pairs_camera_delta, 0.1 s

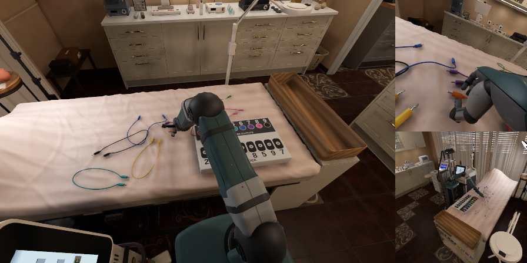R -148 -1 1045, -34 61 71, 3 -75 66, 16, tips 17 25 106, 17 69 108, 6 44 74. Base. Head -12 49. Camera 798, 0 -66 -75

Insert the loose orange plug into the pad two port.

position x=-1 y=+5 z=+7 rotation rx=+0.1 ry=+0.1 rz=-0.1 grip=+1 thumb thumb_x=+0 thumb_y=+0 thumb_z=+0 index index_x=+0 index_y=+0 index_z=+0 middle middle_x=+0 middle_y=+0 middle_z=+0 | base forward=+0 left=+0 turn_left=+0.0
